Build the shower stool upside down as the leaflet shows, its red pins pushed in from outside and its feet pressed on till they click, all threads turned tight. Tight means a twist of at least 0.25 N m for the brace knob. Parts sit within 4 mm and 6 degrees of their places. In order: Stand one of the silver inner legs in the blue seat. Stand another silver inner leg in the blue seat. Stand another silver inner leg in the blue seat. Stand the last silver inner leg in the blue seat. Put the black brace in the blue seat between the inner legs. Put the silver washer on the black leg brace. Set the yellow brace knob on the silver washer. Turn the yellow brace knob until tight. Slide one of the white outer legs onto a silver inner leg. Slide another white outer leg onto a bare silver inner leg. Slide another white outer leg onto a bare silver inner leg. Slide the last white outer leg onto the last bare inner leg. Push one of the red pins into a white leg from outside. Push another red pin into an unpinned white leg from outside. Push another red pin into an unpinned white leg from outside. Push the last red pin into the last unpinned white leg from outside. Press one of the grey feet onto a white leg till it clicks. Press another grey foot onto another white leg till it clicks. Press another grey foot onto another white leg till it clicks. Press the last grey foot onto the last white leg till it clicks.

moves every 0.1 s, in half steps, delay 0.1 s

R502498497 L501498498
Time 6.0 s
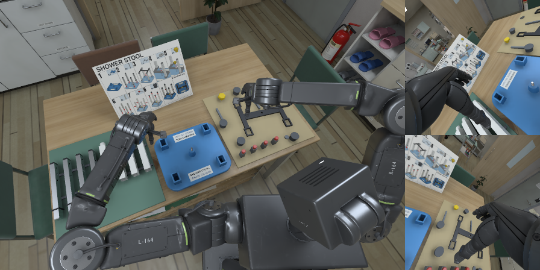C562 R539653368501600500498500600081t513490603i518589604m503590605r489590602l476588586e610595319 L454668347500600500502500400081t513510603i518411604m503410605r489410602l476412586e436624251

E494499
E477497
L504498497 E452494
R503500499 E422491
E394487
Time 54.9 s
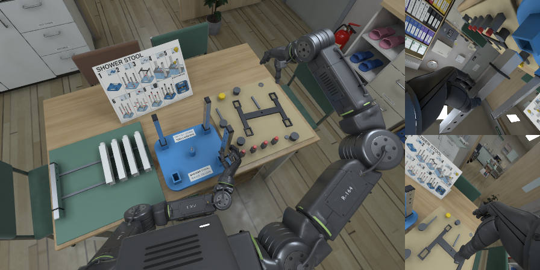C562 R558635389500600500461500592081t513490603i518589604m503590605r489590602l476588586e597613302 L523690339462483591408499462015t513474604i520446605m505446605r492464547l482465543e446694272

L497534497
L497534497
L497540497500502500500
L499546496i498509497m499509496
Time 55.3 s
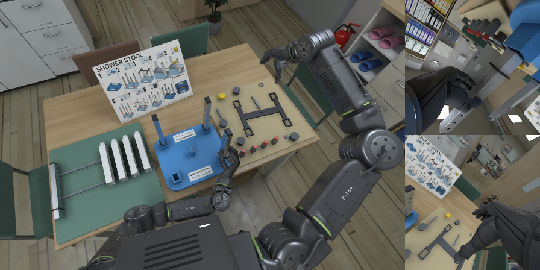C562 R558635389500600500461500592081t513490603i518589604m503590605r489590602l476588586e597613302 L523695339464481591407501463015t513474604i520446605m505446605r492464547l482465543e445695270

L499544498
L499534498
L499520498e507506489
hold
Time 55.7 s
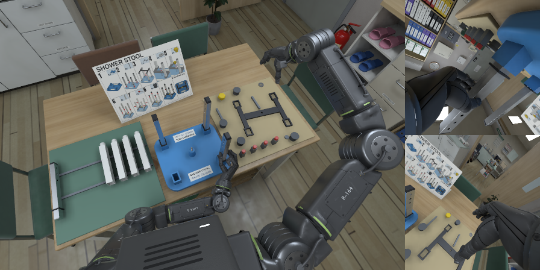C562 R558635389500600500461500592081t513490603i518589604m503590605r489590602l476588586e597613302 L523702339464481591407500464015t513474604i519447605m505447605r492464547l482465543e446695269

L499502498
hold
hold
Lt501492498i500504498m500504498
L499496498t501500500i501500500m500501500
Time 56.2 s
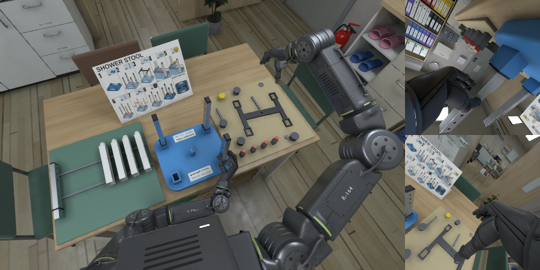C562 R558635389500600500461500592081t513490603i518589604m503590605r489590602l476588586e597613302 L523703339464481592407500464016t512475604i520446605m505446605r492464547l482465543e447696268

Lt500501500i500499500m500499500
L499496498t500501500i499498500m500498500
Lt500501500i499498500m500498500
L499496496t500502500i500497500m500497500
L505490479t500507500i500493500m500493500r500500502l500500502
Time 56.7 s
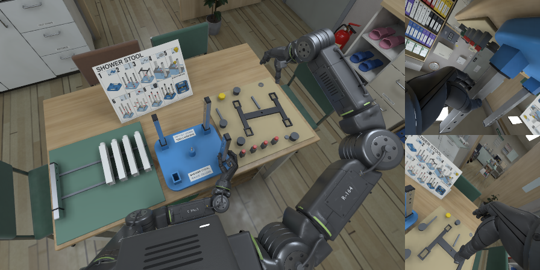C562 R558635389500600500461500592081t513490603i518589604m503590605r489590602l476588586e597613302 L523703339464481592407500464021t513477604i519444605m505444605r492464547l482465543e446696268

L510484459t500507500i501494500r500501503l500501503
L503476437494500499500r500502504l500502505
L481472427487500495500t500501500i501500500m501500500r500501505e473532450
L436472441475500492500i500501500r500500503l500500503e435532445
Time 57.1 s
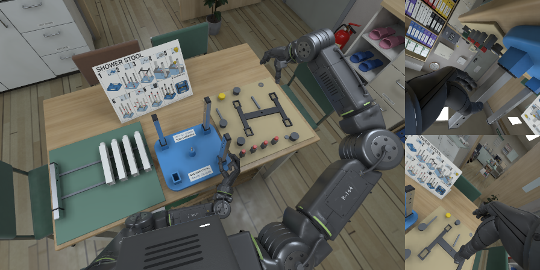C562 R558635389500600500461500592081t513490603i518589604m503590605r489590602l476588586e597613302 L523700330465485592407500464033t513483604i520438605m505438605r492466552l482467548e445699264

L396476462466500488500r500499503l501500501e405522452
L368478485460500486500r500500502l501500501e384504468
L361484495456500485500e380490479
L360486499454498487500l500500501e382478486
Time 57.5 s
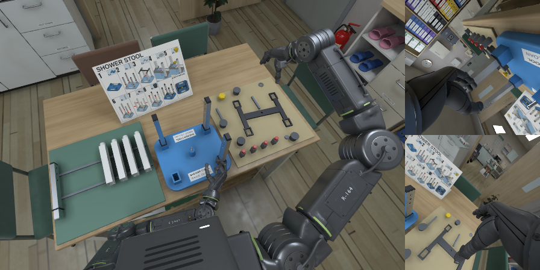C562 R558635389500600500461500592081t513490603i518589604m503590605r489590602l476588586e596613303 L504697326465509593406499465032t513483604i520439605m506439605r492466555l482467549e426701257

L364488500454496487500e385466491
L366488502453496489500r500500501
L365490504453496489500
L363492504453496489500
